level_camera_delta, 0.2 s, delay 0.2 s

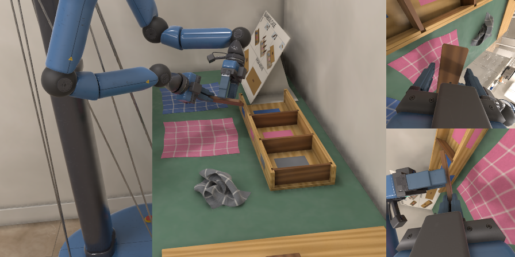R 8 683 1488, 69 58 43, -29 77 -57, 9. L 68 689 1485, -29 76 -58, -34 -64 -69, 74. Base. Camera 825, -3 47 88, 100 7 0

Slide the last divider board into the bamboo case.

R504500504497499499491 L504480533504501498460 B500500500
